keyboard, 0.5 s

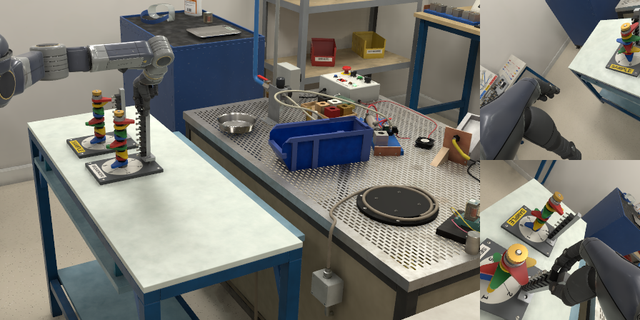R -280 705 1907, 0 100 0, -46 0 89, 14, tips 16 30 124, 24 59 125, 7 59 125, -10 42 56, -22 42 51. L -727 544 1794, 0 100 0, 5 0 -100, 96, tips 15 12 123, 21 -106 124, 4 -106 125, -13 -107 122, -28 -104 102. Base. Camera 886, 1 41 91, 100 -2 0

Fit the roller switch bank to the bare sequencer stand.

R> f3 x14 middle -1 -1 -1
